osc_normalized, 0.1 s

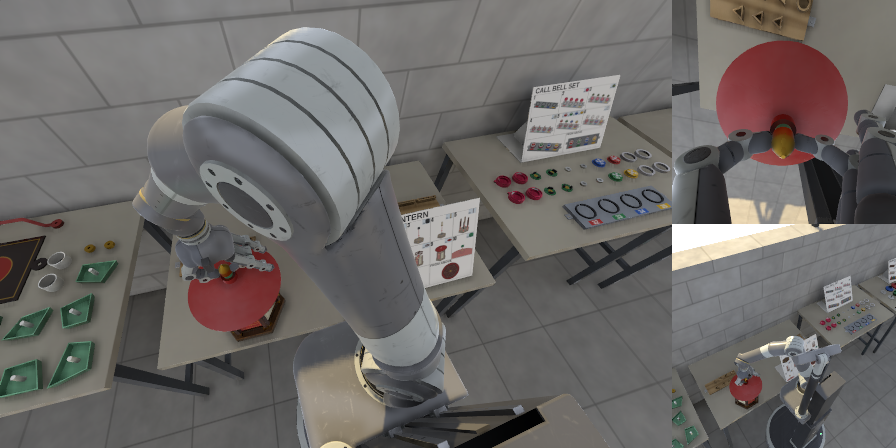R 390 296 1047, 0 -2 -100, 7 -100 2, 23, tips 0 -26 158, 30 100 175, 0 21 160, -30 103 174. Base. Camera 9 133 1681, 55 -19 -81, -33 -95 0

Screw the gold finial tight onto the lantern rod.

[0.000, 0.000, 0.000, 0.000, 0.000, 0.000, 0.63, 0.000, -0.009, -0.004, 0.000, 0.000, 0.000, 0.000, 0.013, -0.003, 0.000, 0.000, 0.000, 0.000, 0.000, 0.000]
